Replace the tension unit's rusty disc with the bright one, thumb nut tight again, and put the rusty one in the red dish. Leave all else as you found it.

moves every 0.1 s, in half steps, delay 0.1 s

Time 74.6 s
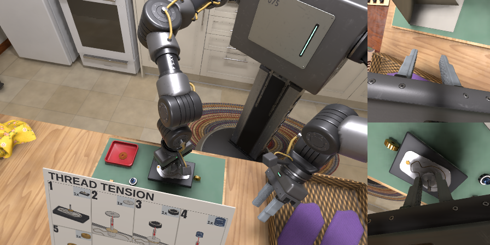C552 R503669332500600500421500439027e492574388 L559645290454576455507554584043e620560278

hold
hold
hold
R502492504
R502476504
R497456503497500497500
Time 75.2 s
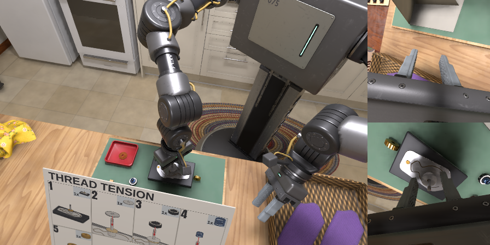C552 R503668332500600500421500439044e492574388 L559645290454576455507554584043e620560278

R489440500491500495500
R469446499484500488500
R446472497474500478500
R432498494466500472500
R426508492463500469500
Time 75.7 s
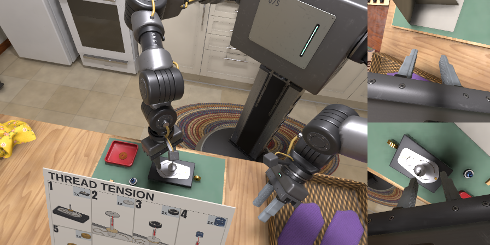C552 R495657330510599487421500439044e482568397 L559645290454576455507554584043e620560278

R426506492463500469500
R426502492462500471500
R427504490462500471500
R428506493462500471500
R435522494466500475500
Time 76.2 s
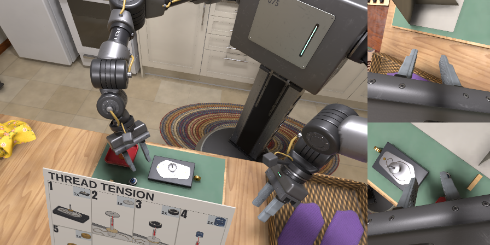C552 R476658327534584458421501438044e467578417 L559645290454576455507554584043e620560278

R449546499472500480500
R473558500482500487500
R492550503
R501530501
R504516504
